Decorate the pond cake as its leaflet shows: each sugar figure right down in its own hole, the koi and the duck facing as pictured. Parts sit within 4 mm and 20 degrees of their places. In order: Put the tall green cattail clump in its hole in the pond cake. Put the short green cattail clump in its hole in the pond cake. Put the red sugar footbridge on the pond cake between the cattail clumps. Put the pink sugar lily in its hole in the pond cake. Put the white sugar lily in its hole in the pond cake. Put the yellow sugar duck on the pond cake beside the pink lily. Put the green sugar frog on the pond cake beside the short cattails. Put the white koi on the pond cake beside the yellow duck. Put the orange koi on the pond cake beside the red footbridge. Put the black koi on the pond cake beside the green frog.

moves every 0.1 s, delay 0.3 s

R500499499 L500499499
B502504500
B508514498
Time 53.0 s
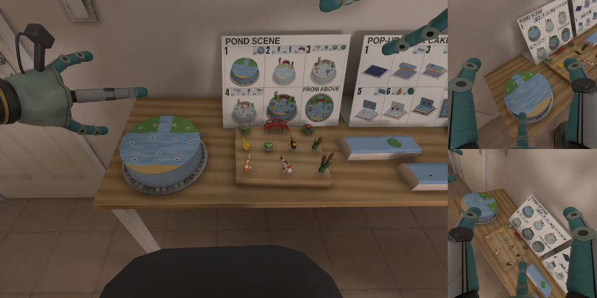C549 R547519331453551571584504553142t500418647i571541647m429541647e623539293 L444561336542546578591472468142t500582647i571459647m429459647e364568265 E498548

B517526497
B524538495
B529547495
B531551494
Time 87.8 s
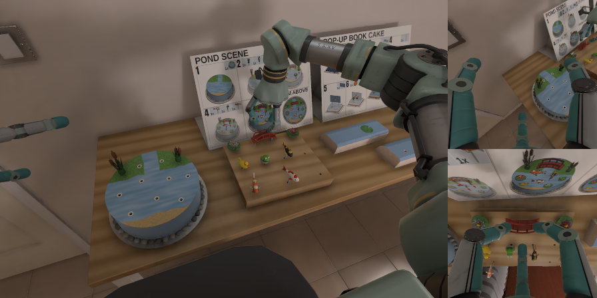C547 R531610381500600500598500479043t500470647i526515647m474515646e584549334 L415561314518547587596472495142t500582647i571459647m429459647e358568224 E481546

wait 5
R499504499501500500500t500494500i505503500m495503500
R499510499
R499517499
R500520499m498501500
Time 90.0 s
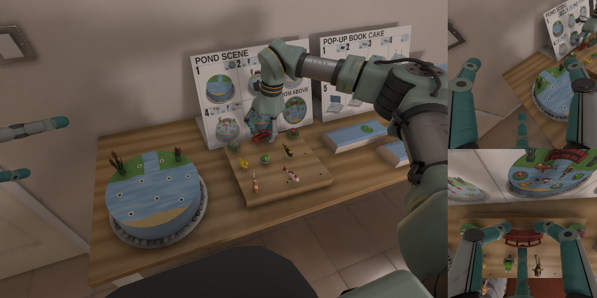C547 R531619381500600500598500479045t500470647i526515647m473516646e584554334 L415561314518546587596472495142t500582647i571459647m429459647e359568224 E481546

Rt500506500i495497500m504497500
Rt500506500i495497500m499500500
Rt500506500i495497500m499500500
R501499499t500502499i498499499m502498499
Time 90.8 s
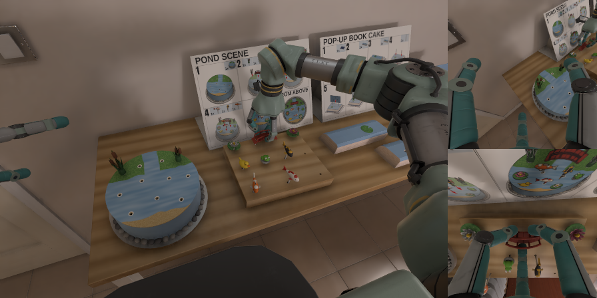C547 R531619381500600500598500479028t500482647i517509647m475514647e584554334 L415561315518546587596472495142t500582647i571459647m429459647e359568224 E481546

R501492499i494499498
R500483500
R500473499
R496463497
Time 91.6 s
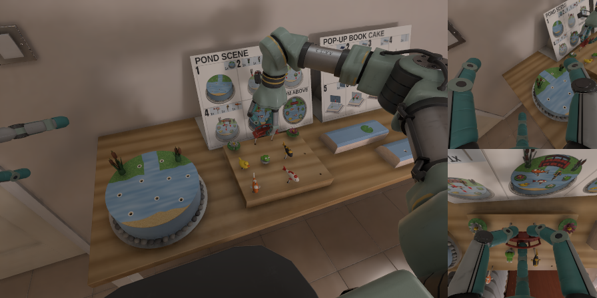C547 R531611381500600500598500479024t500484646i515508646m477514647e584550334 L415561314518547587596472495142t500582647i571459647m429459647e359568224 E481546

R452468479
R450472478
R448475477e459491508
R447478477e458491506
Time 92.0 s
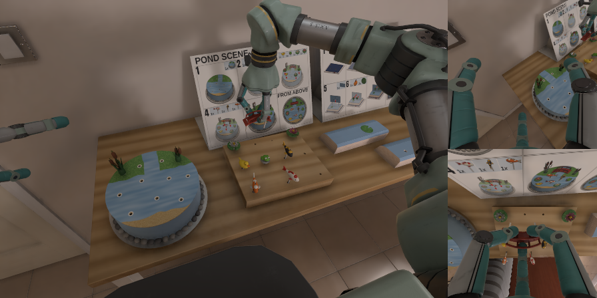C547 R520595376500600501598500479024t500484646i515509646m477513647e578541335 L415561314518546587596472495142t500582647i571459647m429459647e359568224 E481546

R447481477e456493505
R447483477i495501498m509495497
R446486477500499501500
R445489476
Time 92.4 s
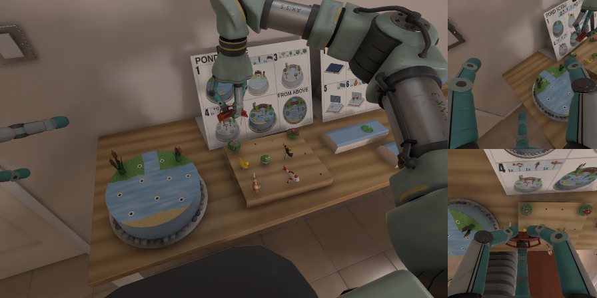C547 R501586368500600500598500480024t500484646i515509646m477513647e564536338 L415561314518547587596472495142t500582647i571459647m429459647e359568224 E481546

R445492476
R445496476
R446501476
R448508477
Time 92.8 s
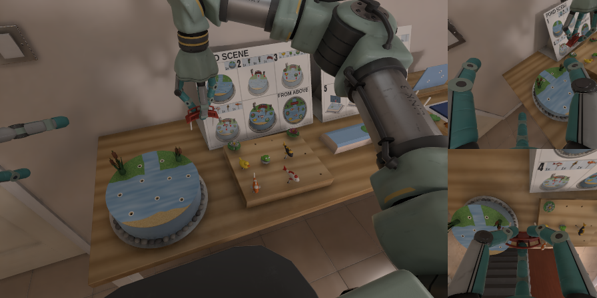C547 R481581360500600500598500481024t500484646i515509646m477513647e548533338 L416561314518546587596472495142t500582647i571459647m429459647e359568224 E481546

R450518478
R459526482
R471533487500499501500
R485532493e483528499
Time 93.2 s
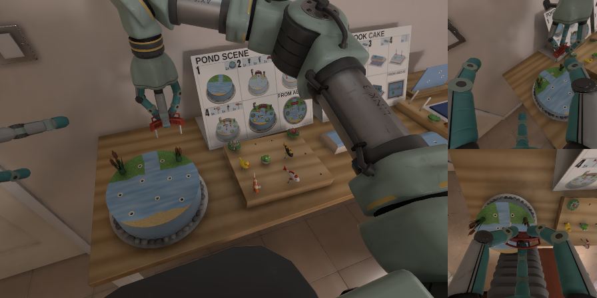C547 R461582351500600500598500481024t500484646i515509646m477513647e530532336 L416561314518546587596472495142t500582647i571459647m429459647e359568224 E481546

R495527497
R500518498m510495496
hold
hold
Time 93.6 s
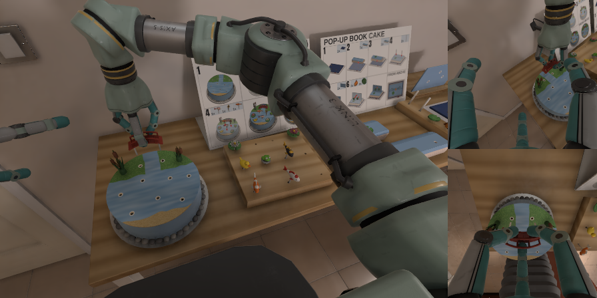C547 R449593346500600500598500481024t500484646i515509646m477513647e519540334 L416561315518546587596472495142t500582647i571459647m429459647e359568225 E481546

hold
hold
hold
R503499500
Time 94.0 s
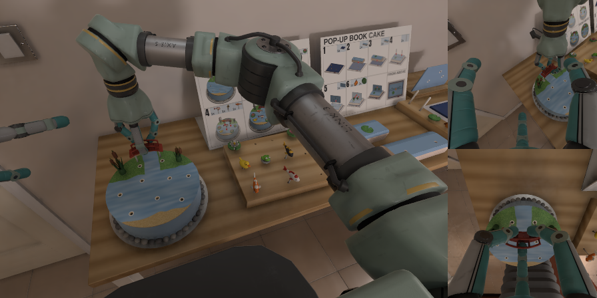C547 R448598346499600500598501481024t500484646i515509646m477513647e518544334 L416561314518546587596472495142t500582647i571459647m429459647e359568224 E481546

hold
hold
hold
R501502499496499497500
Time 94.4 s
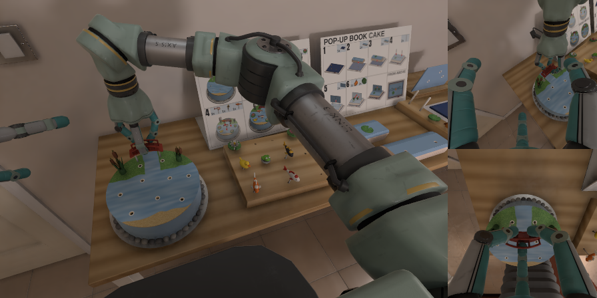C547 R448598346499600500598501481024t500484646i515509646m477513647e518544334 L416561315518546587596472495142t500582647i571459647m429459647e359568224 E481546

R500505500493499495500
R500505500493499495500
R501504500
R502503499
R503504499
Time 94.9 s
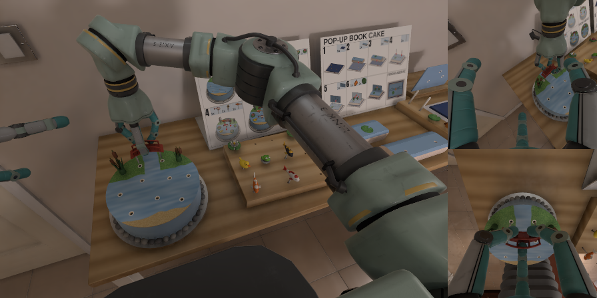C547 R448598346501600497598498482024t500484646i515509646m477513647e516544333 L416561314518546587596472495142t500582647i571459647m429459647e359568225 E481546

R502505499
R502507499
R501510499
R502512499
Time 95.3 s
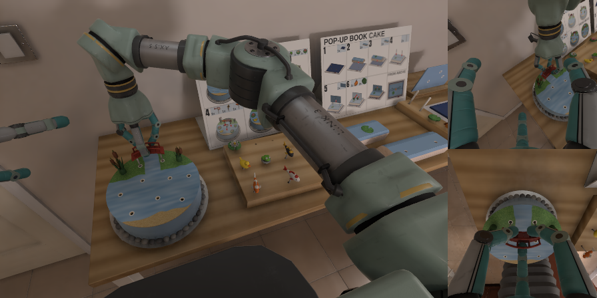C547 R448600346505600493598494483024t500484646i515509646m477513647e514545332 L416561314518546587596472495142t500582647i571459647m429459647e359568225 E481546

R502513499
R502513499
R502511499
R502508499
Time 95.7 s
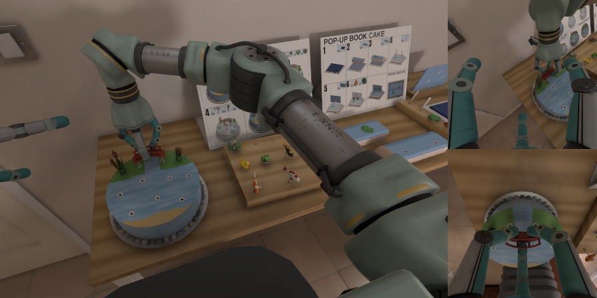C547 R448604346505600493598494483024t500484646i515509646m477513647e514547333 L416561314518546587596472495142t500582647i571459647m429459647e359568224 E481546

hold
hold
hold
Rt500501500i496501499m507497498
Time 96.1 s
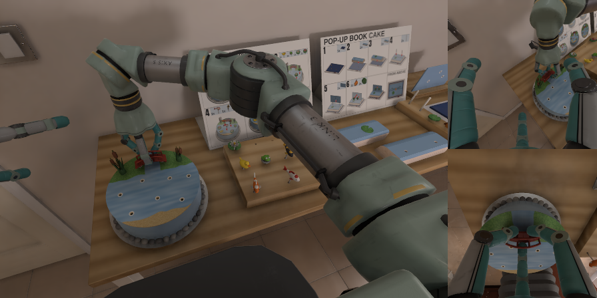C547 R448609346505600493598494483024t500484646i515509646m477513647e515550333 L416561314518546587596472495142t500582647i571459647m429459647e359568224 E481546

Ri499500500m503499499
Rt500499500i501500500m499500500
Rt500498500i502501500m498501500
Rt500496500i503502500m497502500
Rt500495500i504503500m496503500
Rt500483500i512507500m490506499
R501499499t500483500i512508500
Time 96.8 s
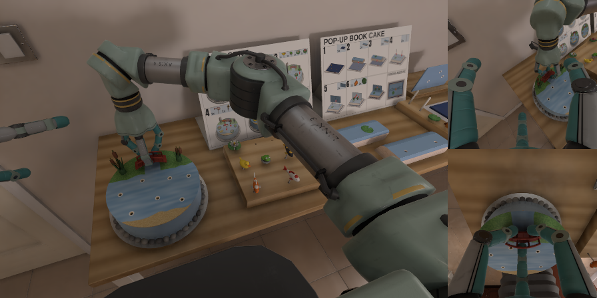C547 R449609346505600493598494483027t500482646i517509646m476514647e515550333 L416561314518546587596472495142t500582647i571459647m429459647e359568225 E481546

Rt500488501m496503500
Rt500496500i505503500m501500500
R502498499
R502492499
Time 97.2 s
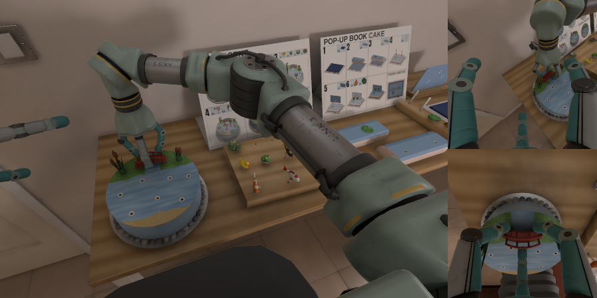C547 R448609346505600493598494483053t500466646i527516646m467519646e514550333 L416561314518546587596472495142t500582647i571459647m429459647e359568225 E481546

R503485499
R507476501500501500500
R516471504501503500500
R532472510501505500500
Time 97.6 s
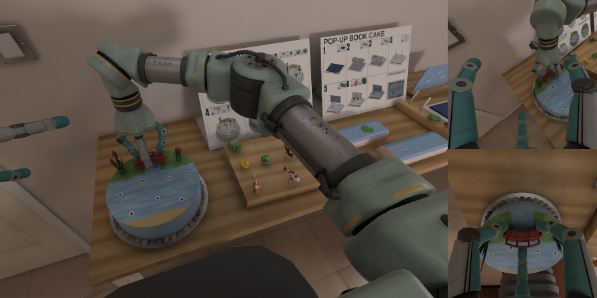C547 R449608346505600493598494483056t500464646i530518646m469518646e514550333 L416561314518546587596472495142t500582647i571459647m429459647e359568224 E481546

R547477515501507500500
R558484519501508500500
R561489521501508501500e553499512
R561494521501507500500
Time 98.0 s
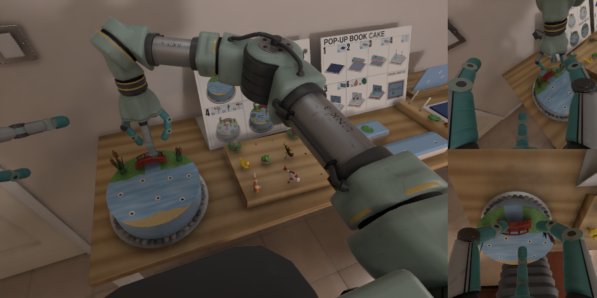C547 R456599349504600494598494479056t500464646i531518646m469518646e520544334 L416561315518546587596472495142t500582647i571459647m429459647e360568225 E481546

R560497520501507500500
R560498520501507500500
R561499520501508500500
R561501520501508500500
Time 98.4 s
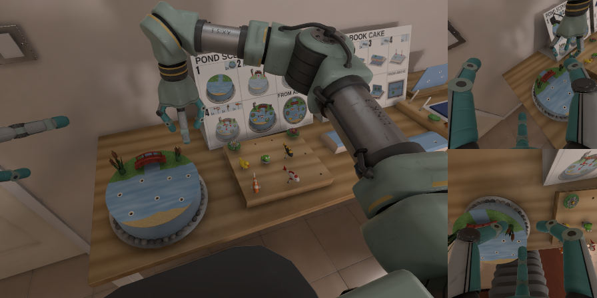C547 R476596357503600495595495469056t500464646i531518646m469518646e540542339 L416561314518546587596472495142t500582647i571459647m429459647e359568224 E481546

R561502520501508500500
R561504520501507500500
R561505521501507500500
R560506520501507500500
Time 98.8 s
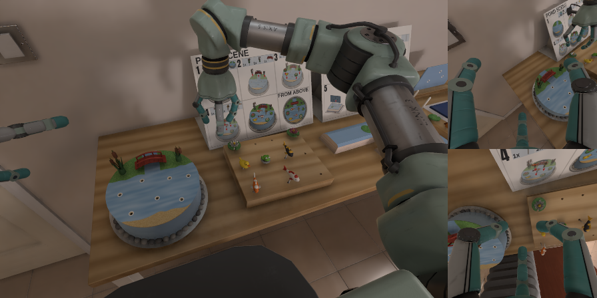C547 R498596365502600496592496460056t500464646i531518646m469518646e559542339 L416561314518546587596472495142t500582647i571459647m429459647e359568224 E481546

R560507520501508500500e537508489
R560509520501508500500e535510488
R559511520501508500500
R559513520502508500500
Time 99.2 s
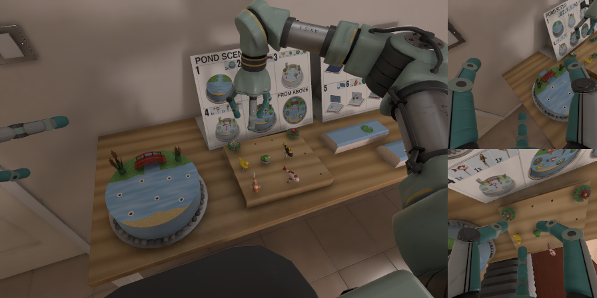C547 R519598373502600497588497452056t500464646i531518646m469518646e576543336 L415561314518546587596472495142t500582647i571459647m429459647e359568224 E481546

R557515519502507500500
R553518517501507501500
R545521515501507501500
R532523510501507500500
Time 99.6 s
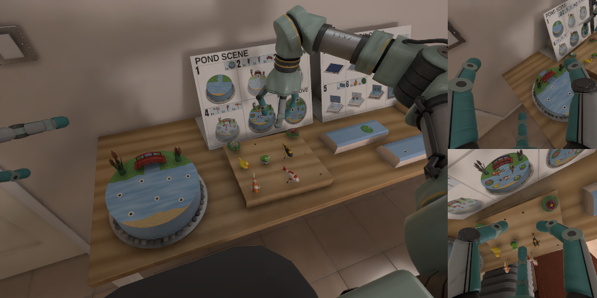C547 R541603381501600499582498443056t500464646i531518646m469518646e588546332 L415561315518546587596472495142t500582647i571459647m429459647e359568224 E481546

R519523506501505500500
R509515502501503500500
R503506500
hold
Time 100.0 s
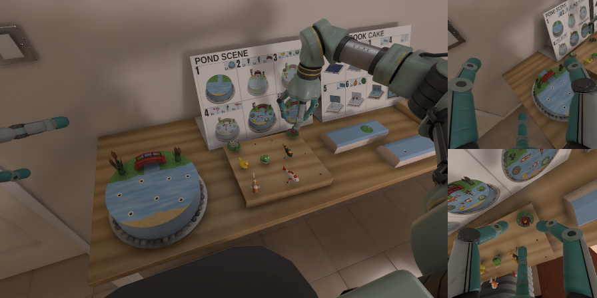C547 R555611386500600499577500436056t500464646i531518646m469518646e595550328 L415561315518547587596472495142t500582647i571459647m429459647e358568224 E481546

hold
hold
hold
hold
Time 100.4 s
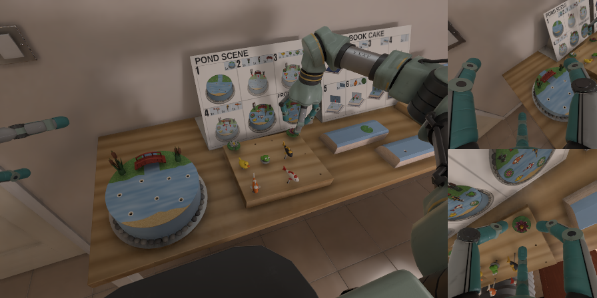C547 R557614387500600500576500435056t500464646i531518646m469518646e596553328 L415561315518547587596472495142t500582647i571459647m429459647e359568224 E481546

R499499499
R498499498
hold
hold
R500498499
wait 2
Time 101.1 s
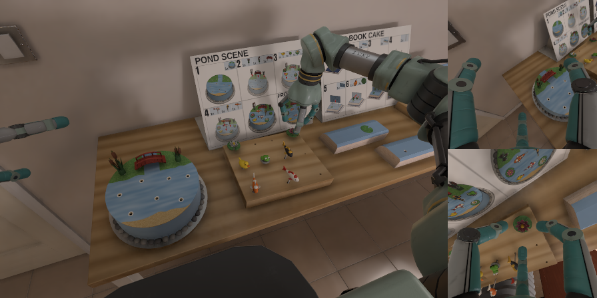C547 R556614387500600500576500435056t500464646i531518646m469518646e596553328 L415561315518547587596472495142t500582647i571459647m429459647e359568224 E481546

R500504499
R501511499
R501519499
R500522499
R500519499
R500513499
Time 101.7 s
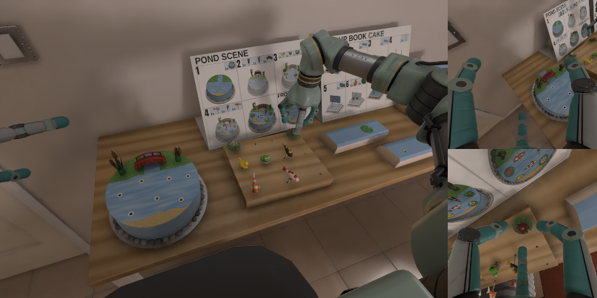C547 R557617387500600500576500435056t500464646i531518646m469518646e596554328 L415561315518546587596472495142t500582647i571459647m429459647e359568224 E481546

hold
R500501498
hold
hold
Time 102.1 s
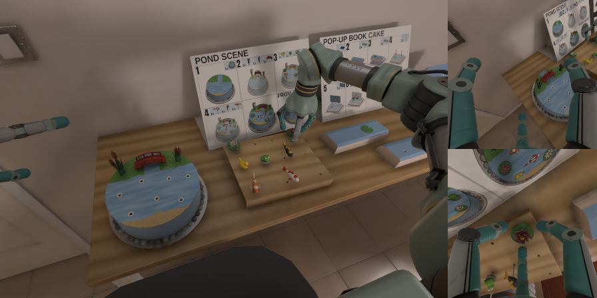C547 R557623387500600500576500435056t500464646i531518646m469518646e595557328 L415561315518547587596472495142t500582647i571459647m429459647e358568224 E481546

hold
Rt500503500i497498500m503498500
Rt500511500i491495500m510494500
hold
Rt500501500i497499500m503498500
Rt500499500
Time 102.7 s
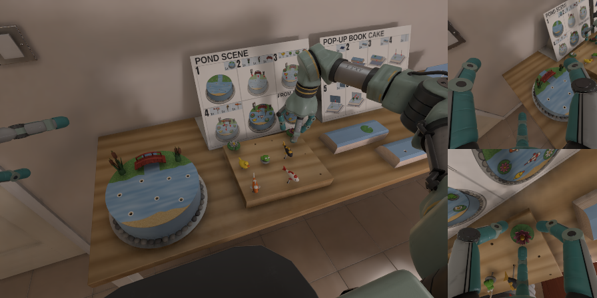C547 R557624387500600500576500435055t500464646i530517646m469518646e596558328 L415561315518547587596472495142t500582647i571459647m429459647e358568224 E481546

Rt500502499i498499499m503498499
hold
hold
Rt500502500
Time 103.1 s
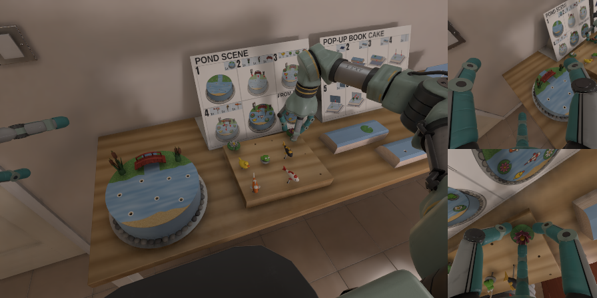C547 R557624387500600500576500435041t500471646i524514646m476514647e596558328 L415561315518547587596472495142t500582647i571459647m429459647e358568224 E481546

hold
Ri497498500
hold
R500498499 L500499498
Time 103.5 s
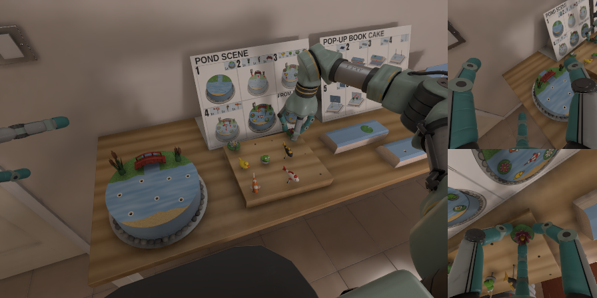C547 R557624387500600500576500435039t500472646i524514646m477514646e596558328 L415561315518547587596472495142t500582647i571459647m429459647e358568224 E481546

R500494499 L496499497
R500487499 L491499495
R500476499 L482499492
R498467498 L475499489
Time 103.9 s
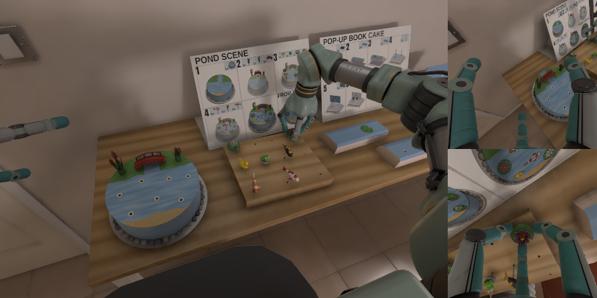C547 R557624387500600500576500435039t500472647i524514647m477514646e596558328 L415561314518547587596472495142t500582647i571459647m429459647e358568224 E481546

R489460492 L470498487
R478457486 L469499487
R464461479 L469499487
R454467475 L470499488
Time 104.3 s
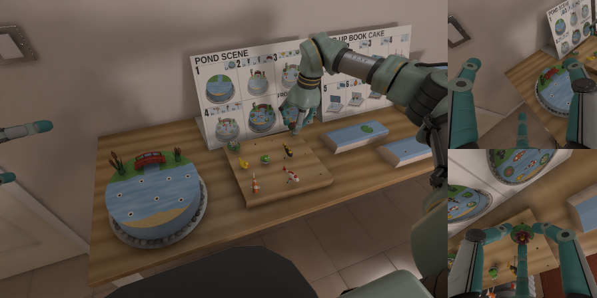C547 R556617387500600500576500435039t500472647i524514647m477514646e596554328 L410561312518547587596472495142t500582647i571459647m429459647e358567216 E481546

R448475471 L476499490
R447478470 L483499493
R446482469 L492499496
R446483470 L497498498
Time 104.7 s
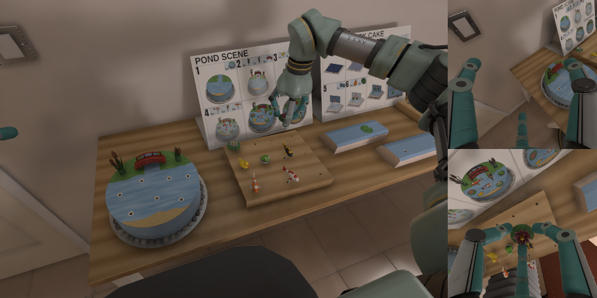C547 R545603381500600500576500435039t500472647i524514647m477514646e594547329 L399561308518547587596472495142t500582647i571459647m429459647e358560200 E481546

R446486469
R446487469
R445488468500500500500e460500513 L501499498
R445489468
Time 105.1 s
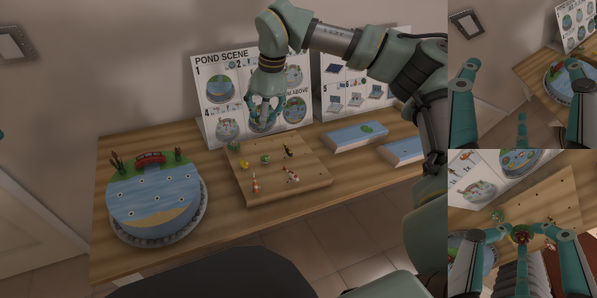C547 R523596369500600500576500435039t500472647i524514647m477514646e586544333 L394561307518546587596472495142t500582647i571459647m429459647e359556194 E481546

R445491468
R445491469
R445492469
R445494469
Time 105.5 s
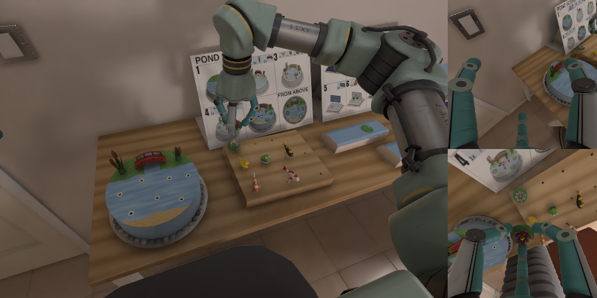C547 R503591357501600500576500435039t500472647i524514647m477514646e572543337 L395561307518547587596472495142t500582647i571459647m429459647e359555194 E481546

R446495468
R446496468
R446498468
R445499469e443504493
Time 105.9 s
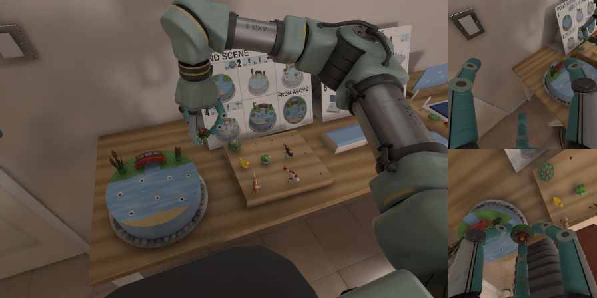C547 R483589346501600500576500435039t500472647i524514647m477514646e554541340 L395560307518546587596472495142t500582647i571459647m429459647e359556194 E481546

R445502469e443507490
R445504469
R447508469
R449512470
